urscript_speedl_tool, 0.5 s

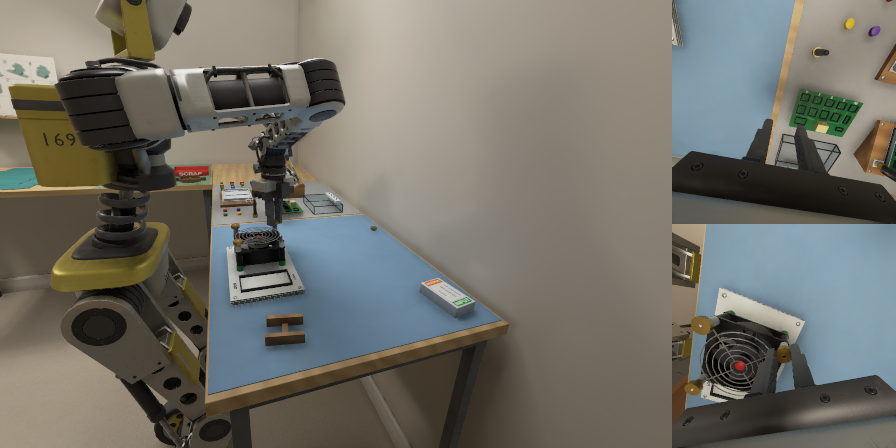R -158 301 796, 0 100 0, 58 0 82, 19. L -179 248 1074, 13 99 5, -34 0 94, 31. Base. Camera 399, 2 36 93, 100 -5 0

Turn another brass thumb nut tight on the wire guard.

speedl(in_tool([-0.001, 0.000, 0.001, -0.01, 0.00, 2.09]), a=5) # right
rq_move(255) # right
speedl(in_tool([0.000, 0.000, 0.000, 0.00, 0.00, 0.00]), a=5) # left
rq_move(183) # left
set_base([0.000, 0.000, 0.000])
